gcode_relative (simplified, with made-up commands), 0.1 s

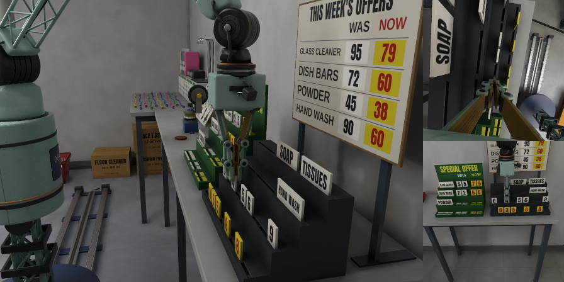R 662 -515 946, 0 0 -100, -100 1 0, 4. Camera 430 -1290 1245, 21 94 -26, 98 -22 0

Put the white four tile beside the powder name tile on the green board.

G91 G1 X0.0 Y0.2 Z2.2 A0.0 B0.0 C0.0 S0.0
